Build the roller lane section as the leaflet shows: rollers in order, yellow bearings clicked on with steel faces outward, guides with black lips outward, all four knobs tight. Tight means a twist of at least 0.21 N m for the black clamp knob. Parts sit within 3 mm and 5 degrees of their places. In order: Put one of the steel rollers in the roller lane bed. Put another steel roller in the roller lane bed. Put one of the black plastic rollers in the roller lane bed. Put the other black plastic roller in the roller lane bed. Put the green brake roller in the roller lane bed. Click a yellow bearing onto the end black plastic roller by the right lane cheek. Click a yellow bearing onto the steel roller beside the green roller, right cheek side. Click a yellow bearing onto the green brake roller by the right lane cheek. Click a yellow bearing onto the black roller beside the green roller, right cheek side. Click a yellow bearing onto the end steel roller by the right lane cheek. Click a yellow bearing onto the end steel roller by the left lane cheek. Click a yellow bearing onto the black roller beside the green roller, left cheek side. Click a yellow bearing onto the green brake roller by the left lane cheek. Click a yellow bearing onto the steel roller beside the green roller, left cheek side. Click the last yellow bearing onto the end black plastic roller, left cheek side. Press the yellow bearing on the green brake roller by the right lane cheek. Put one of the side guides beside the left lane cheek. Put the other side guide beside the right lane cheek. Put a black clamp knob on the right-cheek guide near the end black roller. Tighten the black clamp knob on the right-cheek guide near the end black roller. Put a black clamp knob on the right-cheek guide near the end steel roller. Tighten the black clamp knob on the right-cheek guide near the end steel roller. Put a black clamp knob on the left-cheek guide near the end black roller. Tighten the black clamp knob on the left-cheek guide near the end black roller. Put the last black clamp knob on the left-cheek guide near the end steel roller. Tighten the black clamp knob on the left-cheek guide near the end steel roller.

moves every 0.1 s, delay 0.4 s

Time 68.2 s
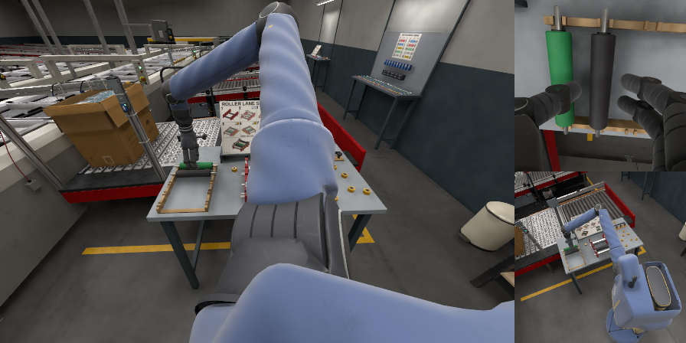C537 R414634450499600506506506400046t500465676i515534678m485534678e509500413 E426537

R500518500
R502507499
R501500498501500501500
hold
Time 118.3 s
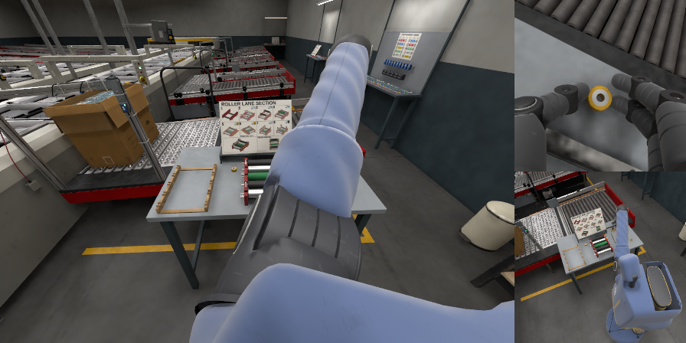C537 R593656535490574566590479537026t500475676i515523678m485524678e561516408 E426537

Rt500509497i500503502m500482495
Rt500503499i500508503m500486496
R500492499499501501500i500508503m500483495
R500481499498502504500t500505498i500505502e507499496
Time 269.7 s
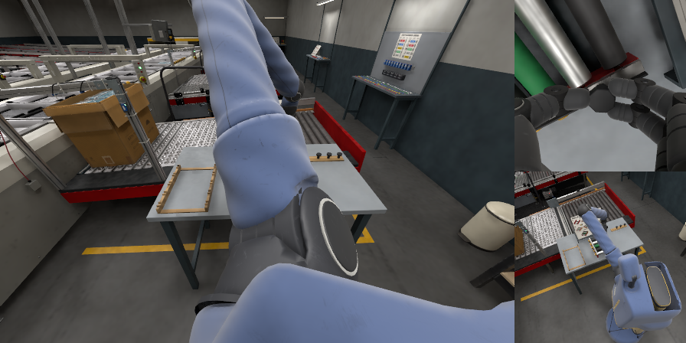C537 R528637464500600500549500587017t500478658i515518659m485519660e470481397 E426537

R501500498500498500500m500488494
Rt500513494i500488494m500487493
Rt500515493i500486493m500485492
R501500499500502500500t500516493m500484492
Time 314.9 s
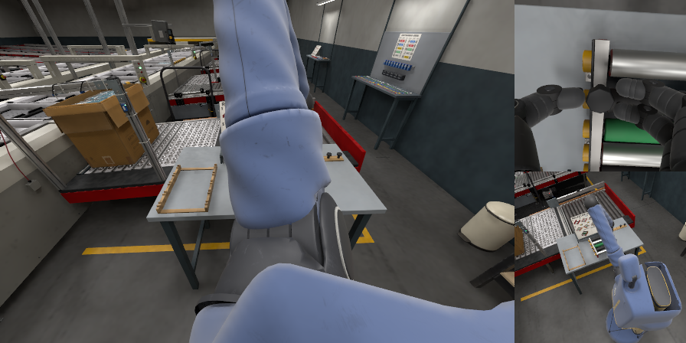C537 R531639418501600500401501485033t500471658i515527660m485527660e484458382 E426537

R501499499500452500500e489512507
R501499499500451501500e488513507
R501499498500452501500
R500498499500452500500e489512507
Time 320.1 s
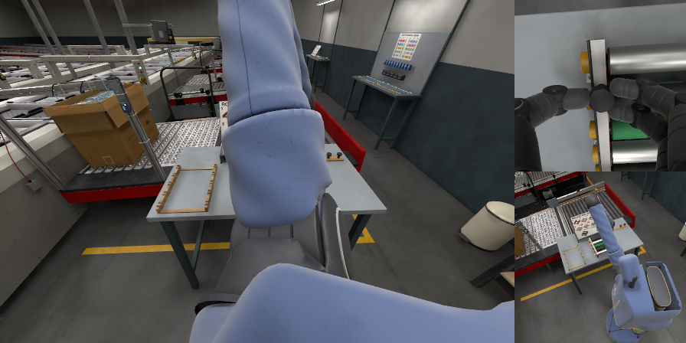C537 R532639418500600500400500506019t500477657i515519659m485520659e486458382 E426537

R499500498500541500500t500509496i500493497m500493497
R499500498500525500500t500499500i500499500m500499500
R499500498500508500500t500498500i500501500m500501500
R500500498500494500500t500497500i500502500m500502500
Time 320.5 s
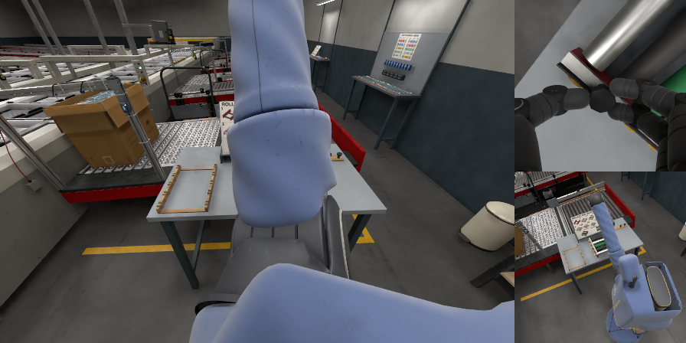C537 R532639418500600500438500578019t500478657i515519659m485520659e493455381 E426537

R500500498500479500500t500497500i500504500m500503500e491507507
R500499499501463500500t500496501i500506500m500505500
R501498499501454500500m500505500e485509508
R501498499500452500500
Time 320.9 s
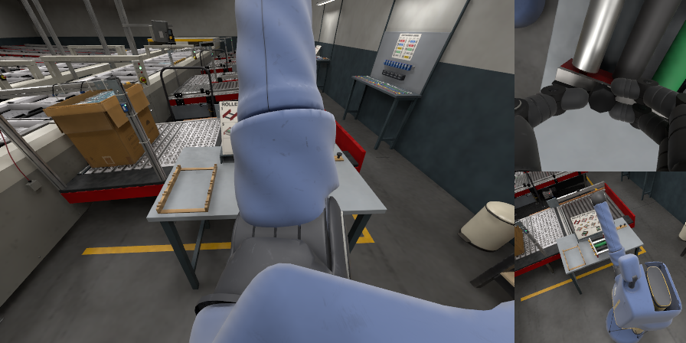C537 R531639418500600500463500593023t500475658i515521660m485521659e497454380 E426537

R501498499500452500500e485511508
R501499500500452501500e485512508
R501499500500451501500
R501498499500452500500e487511508
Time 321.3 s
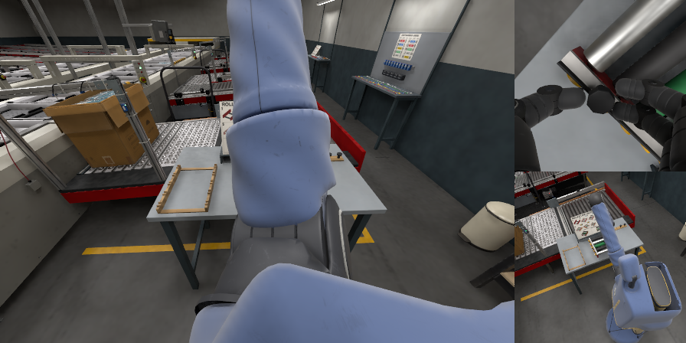C537 R531639418500600500420500560032t500472658i515526660m485526659e492455381 E426537

R501498499500453500500
R500498499500452500500e486512508
R501499499500451500500
R501498500500452500500e486512507
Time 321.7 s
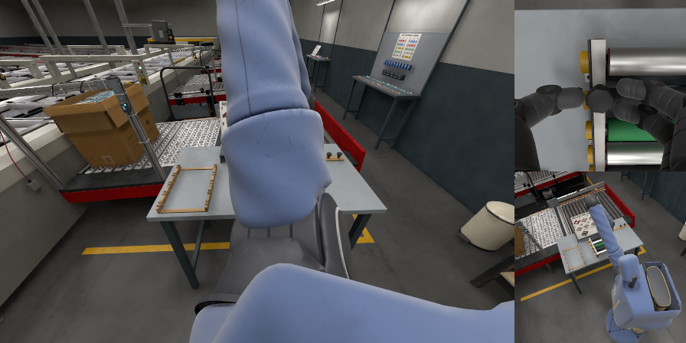C537 R531639418500600500400500492033t500471659i515527660m485527660e485458382 E426537

R501498499500452501500e487513507
R500499499500452501500
R500499499500452501500e489512507
R501498499500452500500
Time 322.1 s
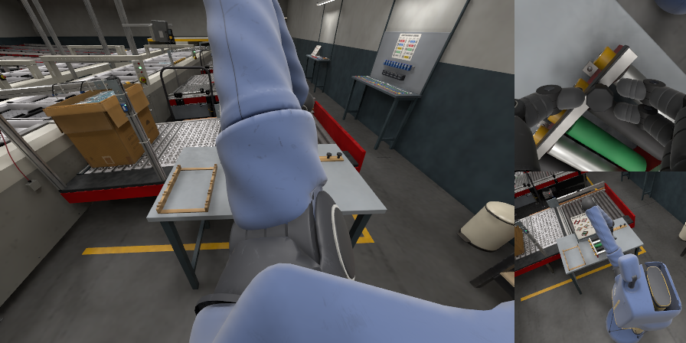C537 R531639418501600500424500435033t500471659i515527660m485527660e478461384 E426537

R500498499501452500500e488512507
R500499498501452501500e489513508
R500499498500452501500
R500499498500452500500e490513507
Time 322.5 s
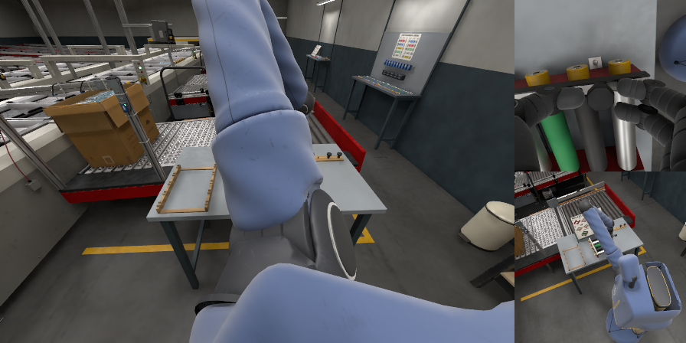C537 R531639419500600500486500401033t500471659i515527660m485527660e472465385 E426537

R501498499500452500500
R500499498500452500500e490514507
R501499498500452501500e490515507
R501498498500452501500
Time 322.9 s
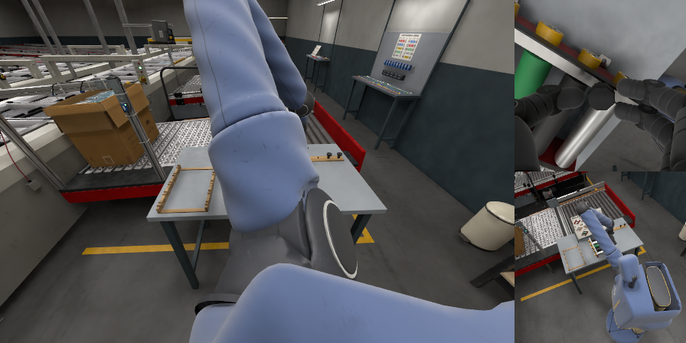C537 R531639419500600500562500421033t500471659i515527660m485527660e466469386 E426537

R501498498500452500500e492512506
R501498498500453500500e491513507
R501499498500452500500
R501499498500452501500e493514507
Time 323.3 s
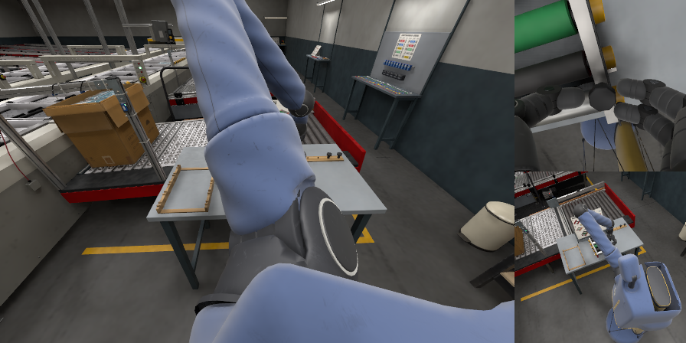C537 R531639418500600500598500482033t500471659i515527660m485527660e461473388 E426537

R501499498500452501500t500504500i500499500m500499500
R501498499500463500500t500512500i500490500m500491500
R501498499500478500500t500513500i500488500m500489500e497508505
R501498498500490500500i500489500m500489500
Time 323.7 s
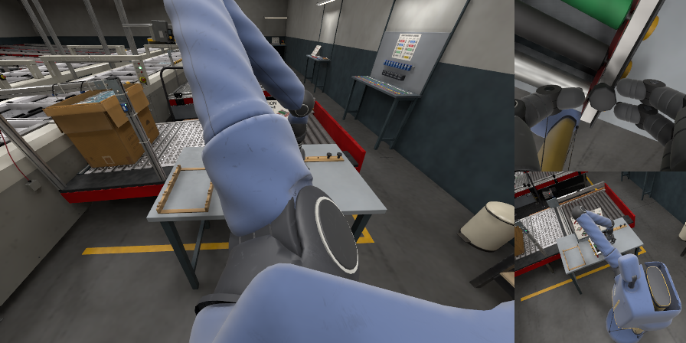C537 R531639418500600500586500551033t500471659i515527660m485527660e456478389 E426537

Rt500501497i500500498m500498498
R501500499t500508493i500495495m500493495
Rt500514489i500489492m500487492
Rt500515490m500487493
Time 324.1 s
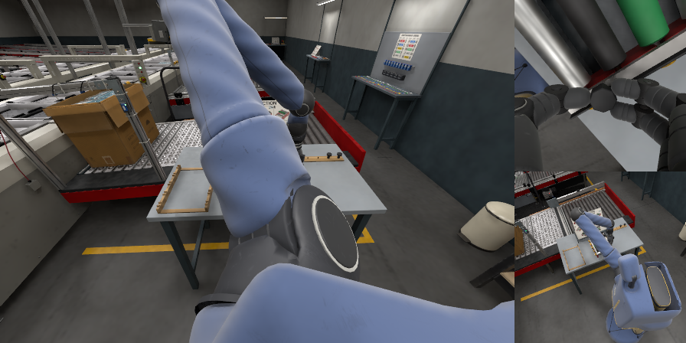C537 R531639418500600500554500584021t500478660i515521661m485523661e453481390 E426537

R501498499500514500500t500517491i500487495m500485494
R501498499500534500500e510495501
R501497499501545500500e511494500
R501498499501547500500
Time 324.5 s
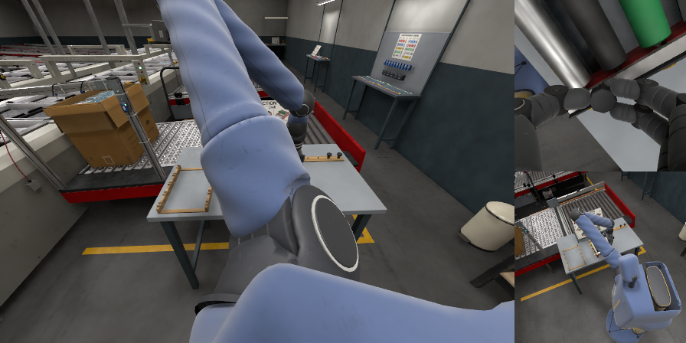C537 R531640418500600500553500585019t500479657i515520658m485522659e453482390 E426537

R501498499500547500500m500485493e513492500
R501498498500547500500e512495501
R501498498500548500500e511495501
R501498498501548500500
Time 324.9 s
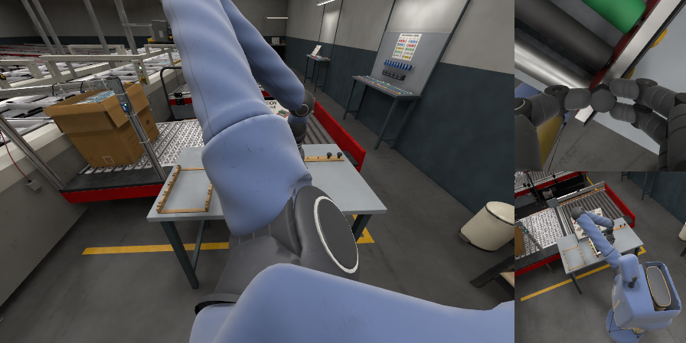C537 R531639418500600501587500549019t500479658i515519659m485522659e455479389 E426537

R501498498501548500500e513493500
R501498497500548500500
R501499497500549500500e513495501
R501499497501550500500
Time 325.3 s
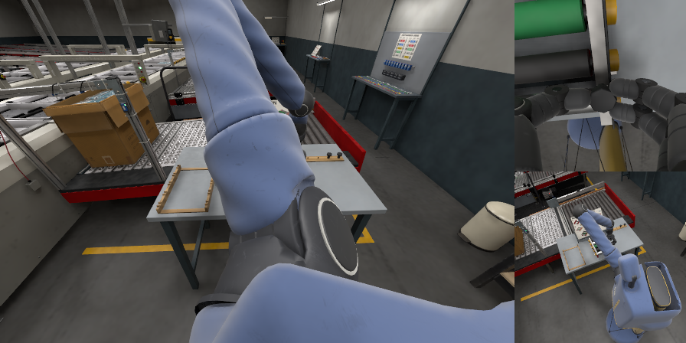C537 R531639418500600500598500481019t500479658i515519659m485522659e460474388 E426537

R500499497501550500500e514494500
R500499497500549500500e513496501
R500499497500550500500
R500499497500550500500e515494501
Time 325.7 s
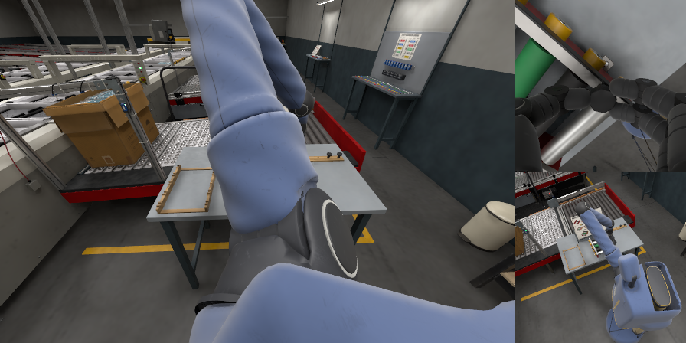C537 R531639419500600500568500427019t500479658i515519659m485521659e465470387 E426537

R500499496500550500500
R499499497500550499500e514496500
R499499497500549499500e513496500
R499499497501549500500e515496501
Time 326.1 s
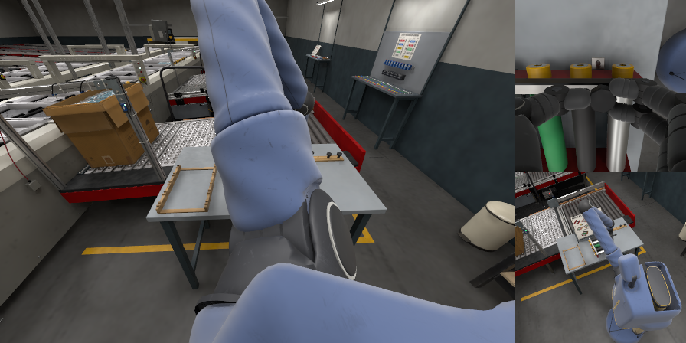C537 R532639419500600500491500400018t500479658i515519659m485521659e471466385 E426537

R499499497501550500500
R499499497500550500500e516496500
R498499497500547500500
R498499498500541499500e513498501
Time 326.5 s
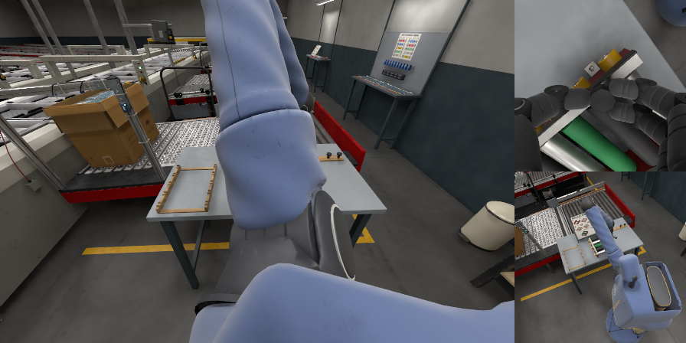C537 R532639419501600499426500433018t500479658i515519659m485521659e477462384 E426537

R498499498500536499500
R498499498500534500500e511500502
R499499498500528500500
R499499499500516500500
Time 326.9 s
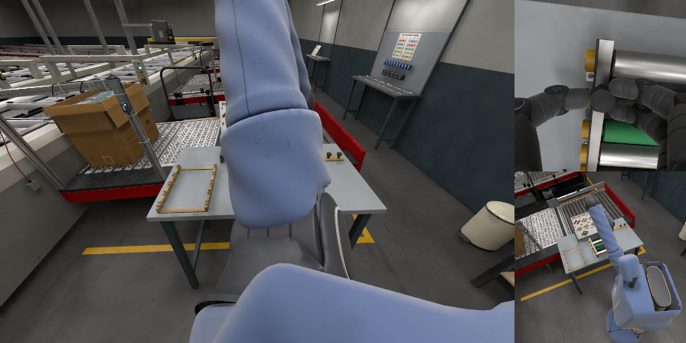C537 R532639418500600500400500497018t500479658i515518659m485521659e484459383 E426537

hold
hold
R501499499500500500500
hold
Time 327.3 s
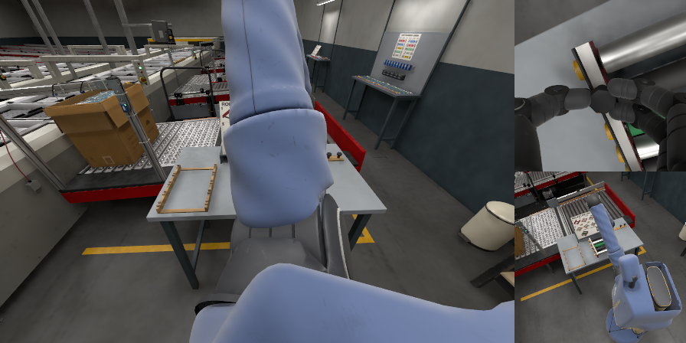C537 R532639418500600499407500537017t500479658i515517659m485521659e488457382 E426537

hold
hold
R501499499500500500500
hold
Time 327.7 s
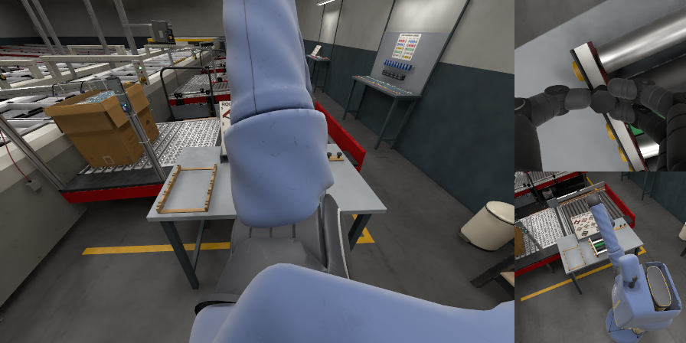C537 R532639418500600499409500541017t500479658i515517659m485521659e489457382 E426537

hold
hold
hold
R500499499500503500500t500509496i500495498m500492497
R499498499500505500500t500501500i500499500m500499500
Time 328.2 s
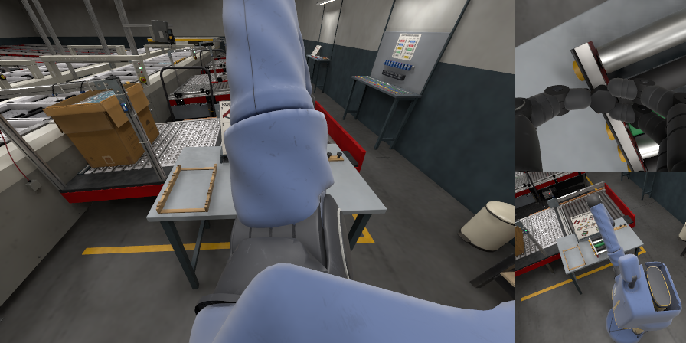C537 R532639418500600499408500539017t500479658i515517659m485521659e489457382 E426537

Rt500499500i500501500m500501500
Rt500498500i500503500m500502500
R500498500t500497500i500504500m500503500
R500498499500501500500t500494499i500509500m500506500
R500497499t500493499i500510500m500506500
R500496499t500495500i500507500m500503500
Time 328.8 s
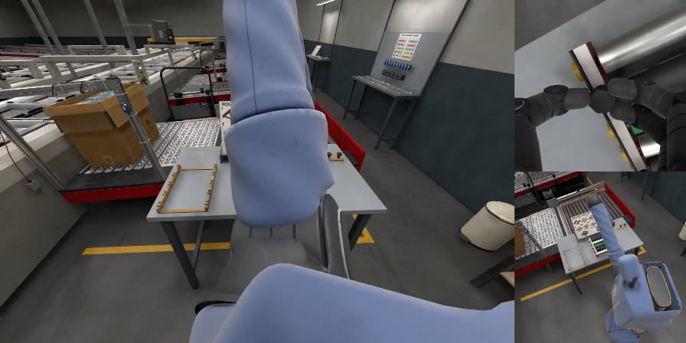C537 R532639418500600499410500543020t500478658i515518659m485522659e489456382 E426537

Rt500498501i500503501
Rt500500501
Rm500500501
hold
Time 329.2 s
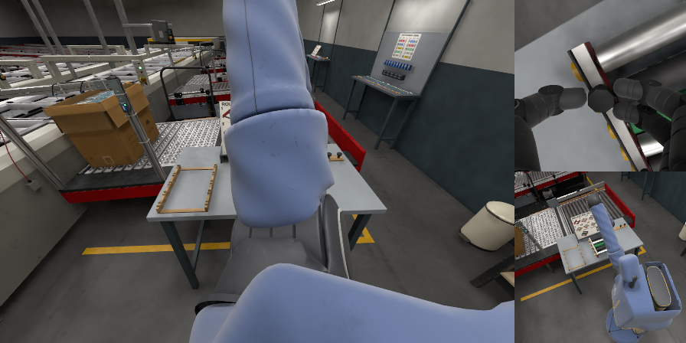C537 R531639418500600499410500544031t500472658i515525659m485527659e489456381 E426537

Rt500499500i500502500m500502500
R501495498m500502500
R501492499501499500500
R501490499501498500500t500499500
R501491499500498500500e510496497
